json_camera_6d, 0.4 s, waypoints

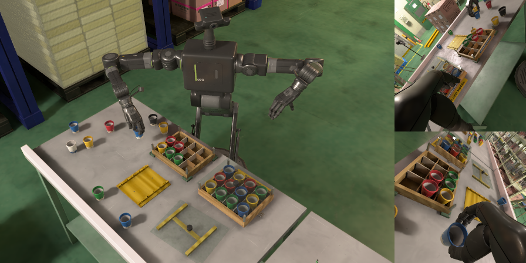R -306 -12 1981, 4 74 67, 55 54 -63, 42, tips 15 16 124, 24 73 125, 6 73 125, -10 40 61, -22 40 55. L 401 -95 1810, 4 75 66, 94 -25 22, 96, tips 15 12 123, 21 -106 124, 4 -106 125, -13 -107 122, -28 -104 102. Base. Camera 2265, -4 -75 -66
{"right": {"position": [-0.306, -0.012, 1.981], "rotation": [0.832, -0.392, 0.393, 0.554, 0.542, -0.632], "gripper": 0.042, "thumb": [0.015, 0.016, 0.124], "index": [0.024, 0.073, 0.125], "middle": [0.006, 0.073, 0.125], "ring": [-0.010, 0.040, 0.061], "little": [-0.022, 0.040, 0.055]}, "left": {"position": [0.401, -0.095, 1.810], "rotation": [-0.334, -0.614, 0.715, 0.942, -0.252, 0.223], "gripper": 0.096, "thumb": [0.015, 0.012, 0.123], "index": [0.021, -0.106, 0.124], "middle": [0.004, -0.106, 0.125], "ring": [-0.013, -0.107, 0.122], "little": [-0.028, -0.104, 0.102]}, "base": [0.000, 0.000, 0.000]}

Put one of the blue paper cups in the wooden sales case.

{"right": {"position": [-0.205, -0.002, 1.930], "rotation": [0.916, -0.291, 0.276, 0.399, 0.601, -0.692], "gripper": 0.026, "thumb": [0.015, 0.021, 0.124], "index": [0.023, 0.072, 0.125], "middle": [0.006, 0.070, 0.125], "ring": [-0.010, 0.041, 0.060], "little": [-0.021, 0.040, 0.055]}, "left": {"position": [0.401, -0.095, 1.810], "rotation": [-0.334, -0.614, 0.715, 0.942, -0.252, 0.223], "gripper": 0.096, "thumb": [0.015, 0.012, 0.123], "index": [0.021, -0.106, 0.124], "middle": [0.004, -0.106, 0.125], "ring": [-0.013, -0.107, 0.122], "little": [-0.028, -0.104, 0.102]}, "base": [0.000, 0.000, 0.000]}
